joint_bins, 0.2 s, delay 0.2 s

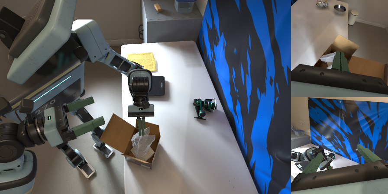R joints 82 18 -26 134 -118 68 -4, 417 11 514, 38 92 -7, 86 -33 40, 110. L joints 45 34 -18 133 -126 82 0, 465 146 212, 49 -57 -66, -75 -66 1, 1. Torso joints 423. Camera 690 -99 930, -37 45 -81, 77 64 0

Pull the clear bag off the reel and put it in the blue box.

128 128 128 128 128 128 128 255 132 124 116 117 121 132 127 1 128
